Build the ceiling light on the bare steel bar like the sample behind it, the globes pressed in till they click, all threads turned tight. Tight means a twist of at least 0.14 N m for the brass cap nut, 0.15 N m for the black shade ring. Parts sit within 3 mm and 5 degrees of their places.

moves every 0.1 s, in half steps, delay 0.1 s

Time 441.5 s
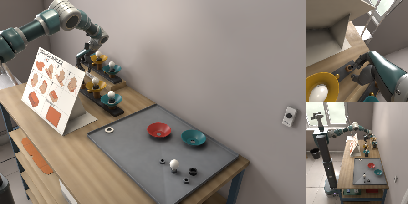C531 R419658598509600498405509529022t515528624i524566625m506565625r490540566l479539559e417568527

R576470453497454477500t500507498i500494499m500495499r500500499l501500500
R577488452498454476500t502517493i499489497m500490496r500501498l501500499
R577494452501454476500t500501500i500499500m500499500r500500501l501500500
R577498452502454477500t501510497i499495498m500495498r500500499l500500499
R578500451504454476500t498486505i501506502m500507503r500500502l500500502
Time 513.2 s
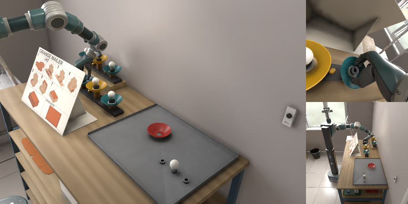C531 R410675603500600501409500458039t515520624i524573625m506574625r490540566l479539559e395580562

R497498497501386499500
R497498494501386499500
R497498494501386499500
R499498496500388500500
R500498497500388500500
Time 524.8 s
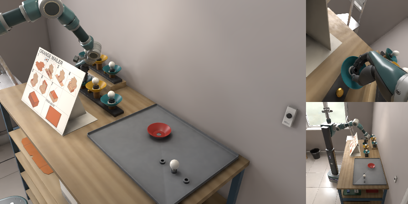C531 R410676603500600499432500573023t515527624i524566625m506564624r490543556l478542551e394565554

R497496500500580500500
R497496500500552500500t501513496i499493498m500495498
R497496500500526500500t501502500i500499500m500499500
Rt501499500i500501500m500501500
Rt501499500i500502500m500501500
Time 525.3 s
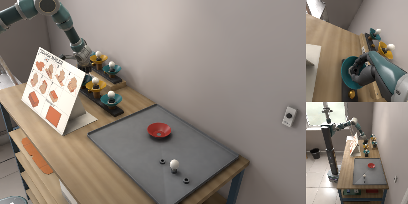C531 R410676603499600500479500598025t515526624i524566625m506565625r490543556l478542551e395558544

Rt501499500i500503500m500502500
Rt501499500i500503500m500503500
Rt500494500i500506500m500506500r500498502l500499502
Rm500506500r500499504l500499503
Rt500496500r500498507l501498506
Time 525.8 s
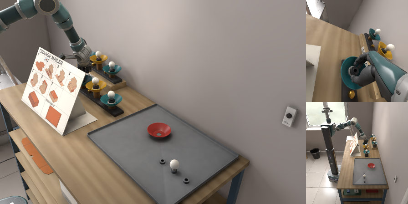C531 R410676603500600500478500598034t515522624i524571625m506570625r490542557l478541552e395558544

R499500499t500499500m500503501
Rr500500504l500500503
Rr500500502l500500502
R499500499501492499500r500500502l500500502
R497500500501474499500
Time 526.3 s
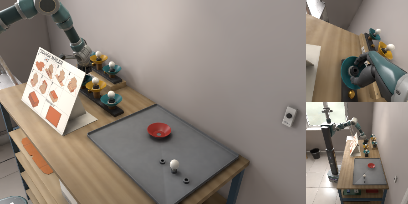C531 R410676603500600500478500598040t515519624i524573625m506574626r490541564l478540558e395558544

R497498500500448500500r500500502
R497498500500418500500r500499501l501500501
R496500499500398500500r500499501
R497502497500390500500
R496500496500388500500
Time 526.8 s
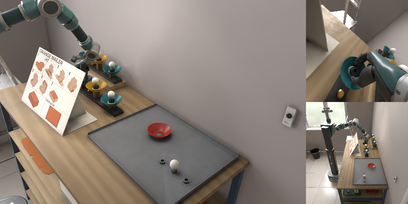C531 R410676604500600500423500564040t515519624i524573625m506574626r490540566l479540559e394563553

R496498496499388501500
R497498494499388501500
R499500496500388500500
R497500497500388500500
R497498497500388500500
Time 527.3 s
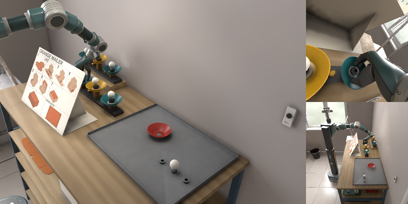C531 R410676603500600500406500467040t515519624i524573625m506574626r490540566l479540559e395578561

R499498496500388500500
R499498496500388500500
R499498496500388500500
R497500497500388500500
R500498497501390499500
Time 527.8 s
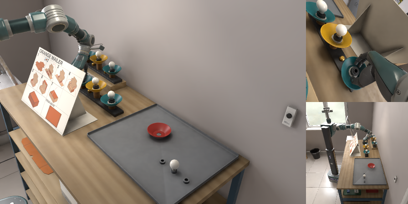C531 R410676603500600500479500402040t515519624i524573625m506574626r490540566l479540559e394583564

R500498497503390500500
R500498497501388501500
R500498497500388500500e494452489
R500498497500398500500t500501500m501499500
R499498496500422500500t500506499i499498500m500497499r500500499
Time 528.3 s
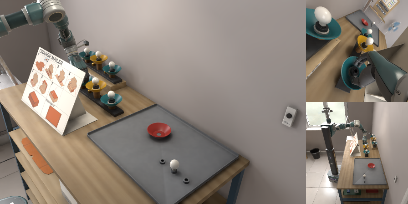C531 R410676603500600500572500431040t515519624i524573625m506574626r490540566l479540559e393571562

R499500496500450500500t501514497i499494499m500493498r500500497l500500498
R499500499501476499500t500501500i500501500m500499500r500500501l500499500
Rt500506499i500498500m500497499r500500499l500500499
Rt500496501i500501501m500502501r500500502l500500501
hold
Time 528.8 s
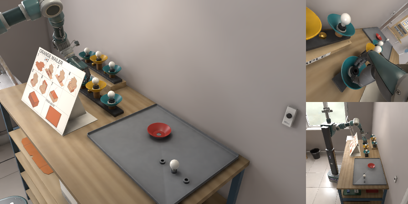C531 R410676603500600500590500457031t515524624i524571625m506570625r490540565l479539559e391565561

Rt500496501
Rt500500501i500499500m500499500
R500498497t500505500i500495500m500495500
Rt500506500
R500498497t500503500i500495500m500495500
R500498497500502500500t500506498i500499499m500500499r500500499
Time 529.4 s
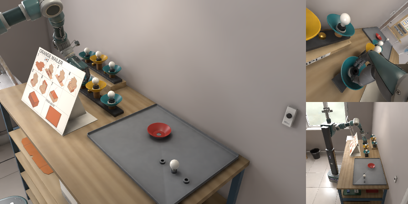C531 R410676603500600500590500457027t515524625i523567625m506566625r490540566l479539559e391565561

R500498497500518500500t501514496i500497498m500498498r500500497l500500498
R500498497500538500500t502521494i499494498m500495497l501500497
R500498497500568500500t502523493i499492498m500493497r500500497
R500498497500594500500r500500497l501501498
R500498497500610500500t504522493i499490497m500492497r500500497l501500498
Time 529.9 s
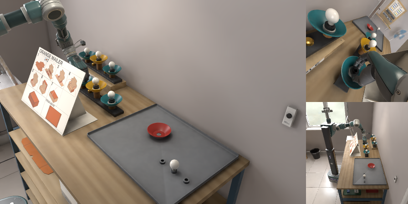C531 R410676603500600500569500428023t514527624i524566625m506565624r490540563l479539557e392569562

R499496496500614500500r500500497l500500498
R499496496499614499500r500500497l500500498
R497498497499612499500l500500498
R496498496500612500500r500501497l500501498
R496496496500614500500
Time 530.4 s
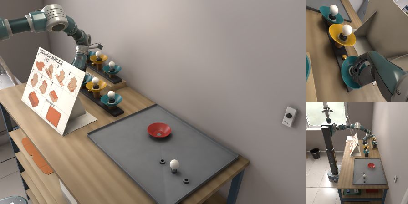C531 R410677603500600500476500403023t514528624i524565625m506565624r490540559l479540553e394582564

R496496496500614500500
R496496496500614500500t505522493r499501499l500501498
R496496496500614500500
R494496497500614500500
R496496499500614500500i498490497m499493498r500502499
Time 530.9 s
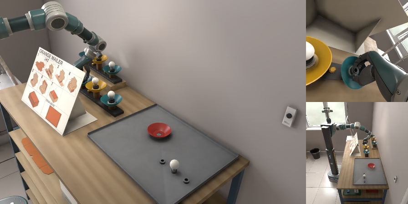C531 R410677603500600500404500470023t515527624i524565625m506564624r490541557l478542551e395580562

R496496499500614500500e502456472
R494496500500614500500
R494496500500614500500
R496496501500614500500
R496496501501612499500
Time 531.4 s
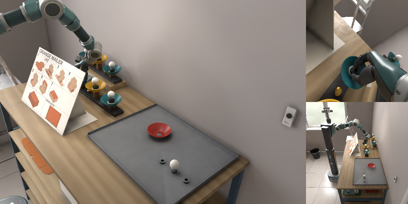C531 R410677603500600500425500566022t515527624i524565625m506564624r490543556l478542551e394566555

R496496501501594499500
R494496500500568500500t504519495i498491498m500494498
R496496501500538500500t503508498i499497499m500497499
Rt503499500i500501500m500499500
R497498500499504499500t504499500i500502500m500501500
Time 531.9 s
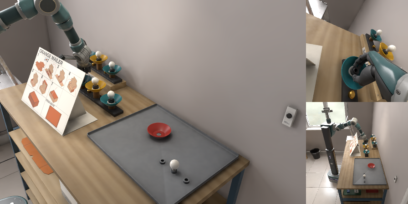C531 R409676603500600500477500597024t511526624i524565625m506565624r490543556l478542551e395558544

Rt504499500i500503500
Rt503499500i500503500m500502500
Rt502496500i500505500m500504500
Rt502494500i500505500m500506500r500499502l500499501
Rm500506500r500498506l500498505
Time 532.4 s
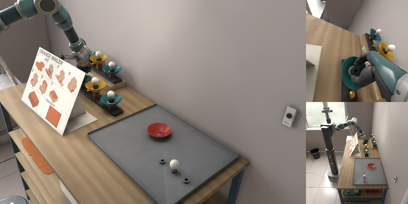C531 R409676603500600500478500598032t514522624i524570625m506568624r490543556l478542551e395558544

Rt501498500r500498505l500499504
Ri500501501m501502501r500497505l501499506
Ri500501501r500498503
R497498500500498500500t500501500r500499503l501499504
R497498500501484501500m500501500l500500502
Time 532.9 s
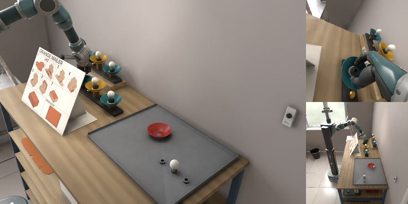C531 R409676603500600500478500598039t515519624i524574626m507573625r490539563l479539558e395558544

R497498500501464501500
R499498499501434499500r500501501l500500501
R497500497500408500500r500501501
R497500497500394500500r500501501
R497500497500390500500
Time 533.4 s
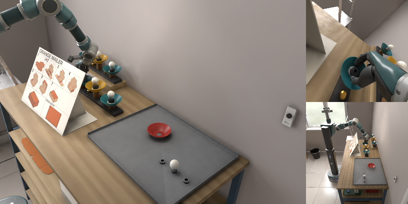C531 R409676603500600500430500572039t515520624i524574626m506574625r490540565l479539560e394562552

R497498497500390500500r500500501
R496498496499392501500t500501500i500498500m500498500
R497498497499412501500t500502500m500499500
R499498496500436500500t500509499i499495499m500496499r500500498l500500498
R499498496500464500500t499500500i500499500m500499500r500501500l501500500
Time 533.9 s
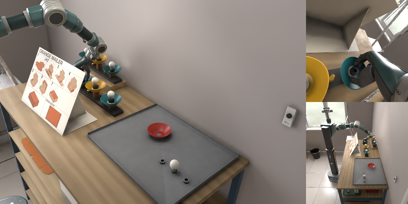C531 R409676603500600500401500489036t515521624i524572626m506573625r490540566l479539560e395575561

Rt500503500i500498500m500498500r500501500
Rt499498501i500501501m500500501r500500501l500500501
Ri500501500
Rt500499500
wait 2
R496498499
hold
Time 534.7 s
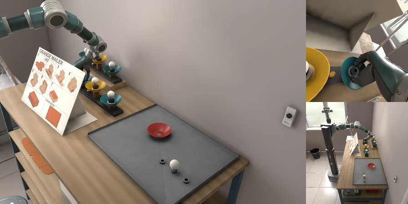C531 R409676603500600500402500479034t515522624i524571625m506571626r490540566l478539560e395577561

hold
R500500497t500502500i500498500m500498500
R500502497t500505500i500495500m500494500
Ri500495500
R499500496t500501500i500499500m500499500
Rt501509498i500497499m500497498r500500499l501500499
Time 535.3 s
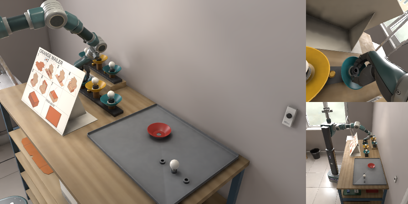C531 R409676603500600500402500479028t515524624i524567625m506566626r490540566l478539560e395577562

Rt502523493i499490497m499490495r500500497l501500497
Rt504536485i498484494m499484492
R497498497500502500500t504536485i498484495m499484493r500500497
R496498499500510500500t503536484i498483494m500482492r500500497l501500497
R496498499500524500500t503535485m500482493
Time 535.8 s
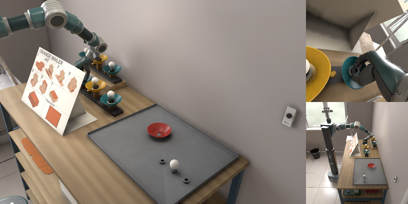C531 R409677603500600500402500481022t516528624i524565625m506565624r490540563l479539557e395577562

R496498499500540500500t503534486i497484495m499483493r500500497
R497498497500554500500t503530489i497487496m498485495r500500497l500500498
R496498499501560499500t505524492i498491498m499488496l500500498
R497498500501562499500t508519494i499495498m500490496r500501497l500500498
R499498501500564500500t510514497i499498499m500492497l500501498
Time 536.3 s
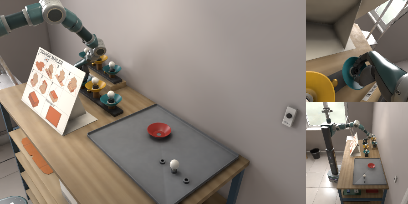C531 R409677602500600500402500522022t509528623i524563625m507567625r491540559l479539553e395572559

R499498501500562500500t510510498i499500500m499494498
R499500501499550499500t510508499i499501500m499494498r499501499
R499500499499534499500t510511498i499500500m499490497l500501500
R499500499500518500500t508517495i498495498m499487495r499502499
Rt502520494i499492498m499486495l500501500
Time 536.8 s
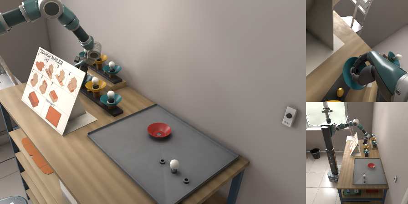C531 R409677603500600499420500561022t518529624i523564625m506567625r490541557l479541551e394565556

Rt500522492i499491497m499485494
Rt501527489i499488496m499482492
Rt500521493i499491498m500486495
Rt500507498i499497499m500495498
R500496500t500499500i499501500m500501500
Rt500498500i500502500m500501500
Rt500498500i500502500m500502500
R499498499t500498500i500502500m500502500
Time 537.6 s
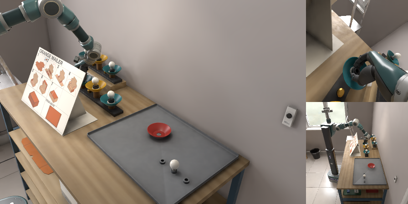C531 R409677603499600500421500562024t519528624i523565625m506569626r490543556l478541551e394565555

Rt499494500i500506500m500505500r500499501l500499501
Rt498494500i500508500r500497503l500499504
Rt497495501i500506501r500498506l500499503
R497498497501492499500t497497501r500499504l501499506
R496498499501458499500r500500503
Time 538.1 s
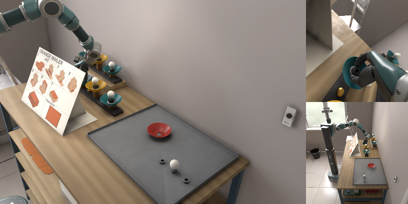C531 R409676603500600500421500562037t517522624i524573625m506574626r490540559l478540554e394565555

R497500500500422500500t499502500i500498500m500497500r500500505l501499504
R500502500500404500500l500500502
R499502499500408500500i500498500r500500502
R499498496500440500500r500500501
R499498496
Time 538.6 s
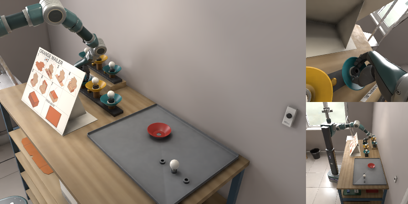C531 R409677603500600501400500503035t515522625i523572626m506571626r490540566l478539559e395574560

hold
R499498499
hold
hold
R499498501t500505500i500494500m500494500
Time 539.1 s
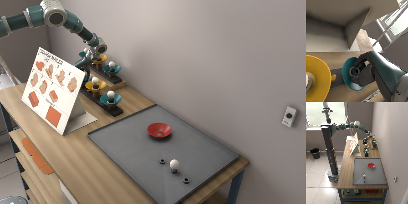C531 R409677603500600500400500493034t515522625i523571626m506571626r490540566l478539559e395575561

R500498503
Rt500505500i500494500
Rt500506498i500498499m500498498
Rt501518494i499493497m500492496r500501498l501500498
Rt502527490i498488495m499488494r500500497
Rt502528490i498487496m499487495l501500497
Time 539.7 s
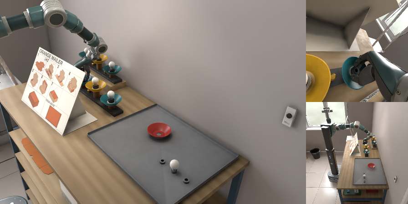C531 R410677604500600500400500493024t516527624i524566625m506567625r490540565l478539559e395576561

R496498499500502500500t502529489i498486496m499485494r500500497
R497498500500510500500t502531487i498485495m500484493r500500497l501500498
R497498500500520500500t502528489i499487496m500487495l501500498
R497498500500534500500t502529489r500500497l500500498
R497498500500546500500t503528489i498488496l500500498
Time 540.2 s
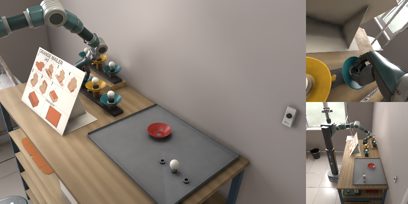C531 R410677603500600500400500500022t515528624i523564625m506566625r490540561l479540555e395575561

R497498500500554500500t504523492i498491497m499489496r500501497l500500498
R497498500500554500500t506518494i498494498m499491496l500501498
R499498501500542500500t509515496i499496499m499491497r500501498l500501498
R499498501501530499500t511513496i499498499m499492497
Rt511513497m499489497r500501499l500501499
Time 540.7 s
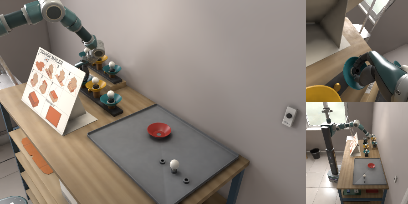C531 R410677603500600500409500540022t509529623i524562624m507568625r490541558l478540552e394569558

R497498500500506500500t511514496m499489496
Rt510522493i499495498m499485494r499502499
Rt511530488i498491497m499482492
Rt508524492i499493498m499486495r500501500
Rt503508499i500498500m499495499r500499500
Rt500499500i500501500m499501500r501499500
Rt500498500i500502500m499502500
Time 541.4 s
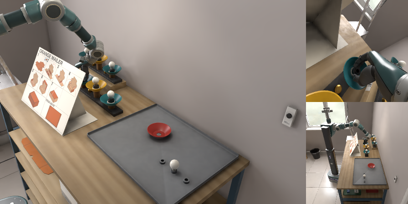C531 R410677603499600500411499546022t512528623i524562624m507569625r490542556l478541551e394568557

Rt501498500i500503500m500502500
Rt501498500i500503500m500502500
R497498497t501495500i500506500m500504500r500499502l500499501
Rt502495500i500509501m500503500r499500504
Rt502496501i500507501r499499503l501498505
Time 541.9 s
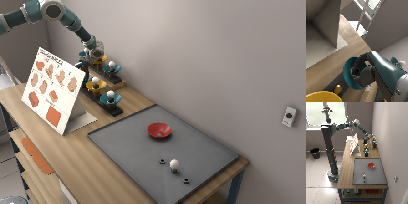C531 R410677604500600500412500547030t512524624i524566624m507572625r491541557l478541551e394568557

Rt502498501r499499506l501499504
hold
Rt501500500r500500504l500500502
R500498497t501500500m499500500r500500502l500500502
Rr500500502
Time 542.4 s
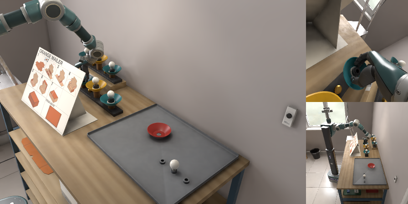C531 R410676604500600500412500547039t514520625i524573625m507574625r490540564l479540556e394568557

Rl500500502
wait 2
R499500501l501500501
R499500504
R500500506
R500498506t500503500i500498500m500497500
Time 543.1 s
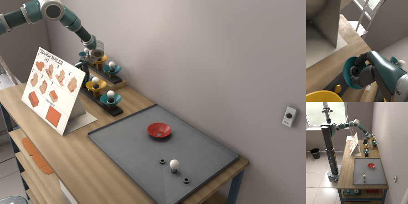C531 R410677604500600500412500547039t515520625i524573625m506574625r490540566l479539559e394568557

R500498503t500506500i500496500m500495500
Rm500495500
Rt500505500i500496500m500495500
Rt500504500i500496500m500495500
Ri500496500
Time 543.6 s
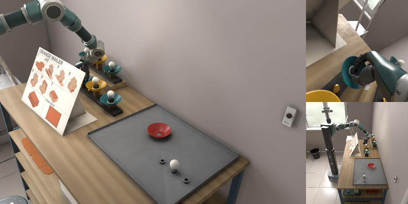C531 R411676605500600500412500547028t515525625i524569625m506568626r490540566l479539559e394569558

Rt501506499i500499500m500497499
Rt502519494i499493498m500492496r500501498l500500498
Rt503530489i498488496m500487494r500500497
Ri498487496l501500497
Rt503528489i498486496m500486494r500500497
Rr500500497l501501498
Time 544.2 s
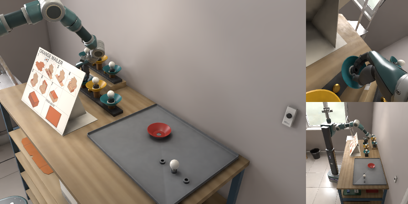C531 R411677605500600500412500547022t515529624i524567625m506566625r490540563l479539557e394569558

Rt503527490l500500498
Rt503526491i498487496m499487495r500500497l500500498
Rt503523492i498489497m499488496l500500498
Rt502520493i499490497m499490496r500501497l500501498
R497498497500502500500t502518495i499491498m500491497l500501498
R497498497499510499500t502517495i499492498r500501498l500501498
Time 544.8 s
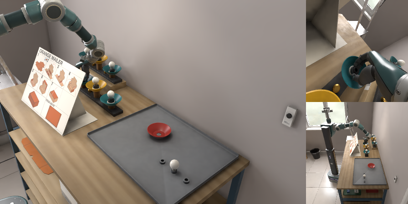C531 R411677605499600500412500547023t515529624i524567625m506566625r490541558l479541553e394569558

R497498497499520499500t502516495m500492497r500501498
R497500497500534500500t503515495i499493498m500493497l500501499
R499500499501546499500t504514496i499494498r500501499
R499498499501552499500t506516495m500492497r499502499
R497498497500550500500t508523493i498491498m499489496e504486479
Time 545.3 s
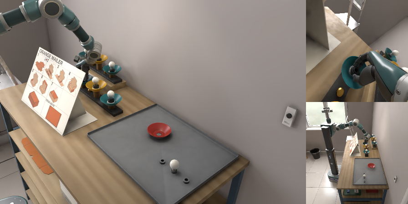C531 R410677605500600500431500573023t510528624i524566625m506566625r490542556l478542551e394564555

R497498497500540500500t510527491i498488497m499486495
R497498497500528500500t512528490m499485494
R499498499499516499500t514527491
Rt515522493i498491497m499488495
Rt516519495i498493498m499490496
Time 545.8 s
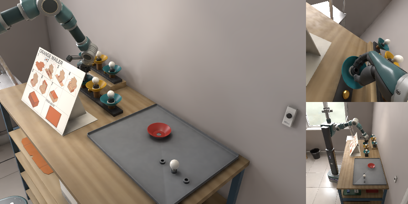C531 R410677605500600500448500586022t507529623i525565625m506567625r489543556l478542551e394561551

Rt516516496i498495498m499491497
Rt511511498i498497499m500494498
Rt503504499i499498499m500498499
Rt498500500i500499500m501500500
Rt498499500i501500500m500501500
Rt499499500i500501500m500502500
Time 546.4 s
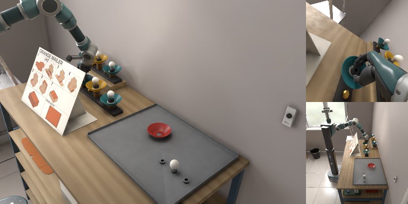C531 R410677605500600499448500586025t508527624i525567625m506568626r489543556l478542551e394561551

Rt500498500i500502500m500502500
Rt502494500i499506500m500505500r500499501l500499501
Rt505493500i499508500m500506500r500499502l500500503
Rt506495500i499505500m500503499r500498506l500499504
Rr500499504l501497504
Rt503500500r501497504l501498505
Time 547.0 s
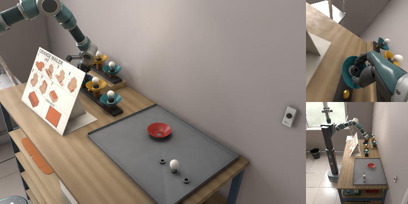C531 R410677605500600499449501586039t511520624i524574625m506574625r490542558l478541554e394561551

Rr501498503
R497498500r500499503
Rl501500502
Rr500500502
Rr500501502
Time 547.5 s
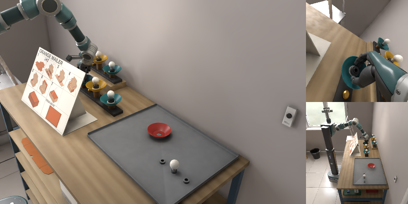C531 R410676605500600499449500586039t514520624i524574625m506573625r490539564l479539559e394561551

hold
R499492499t501497500i500502500m501503500
R499480499
R500456497500498500500
R501428496500496500500
R507406490
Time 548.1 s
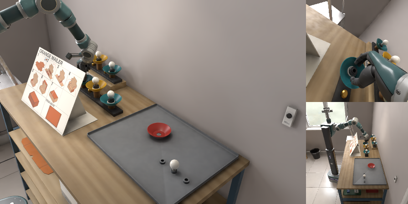C531 R411672605500600500448500586044t515518624i524576625m507576625r490540566l479539560e393558551

R515398481
R532408464501502501500
R551430444501506501500
R567458428500512500500
R574478418500516500500
